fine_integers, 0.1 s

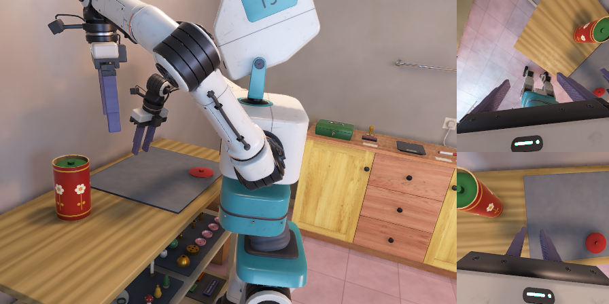R 451 -231 206, 27 -16 -95, -52 -86 -1, 38. L 392 196 443, -8 -4 -100, 44 -90 0, 128. Base. Camera 98 969 676, 3 -94 -35, -99 -6 9
45070,-23090,20627,29160,-8108,4666,3758,39234,19623,44275,30414,6985,-1322,12800,0,0,0

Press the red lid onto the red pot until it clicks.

41364,-26937,18747,28488,-9821,4351,3758,39222,19615,44285,30431,6988,-1306,12800,-1,-4,2
